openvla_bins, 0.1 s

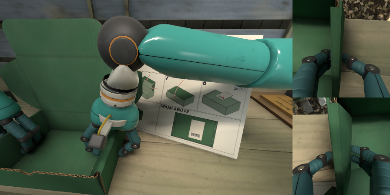R -85 123 285, -23 83 50, -97 -24 -5, 39, tips 0 -27 145, 12 28 146, -12 28 146. L -310 119 301, 8 87 50, -99 2 11, 3, tips 0 8 142, 12 -13 146, -12 -13 145. Base. Head -20 30. Camera 1059, 0 -86 -50

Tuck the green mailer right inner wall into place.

129 129 129 129 130 125 54 128 130 128 128 127 128 128 127 129 128 128 128 128 128 128 0 128 128 128 128 128 128 128 128 128 128 128 128 128 128
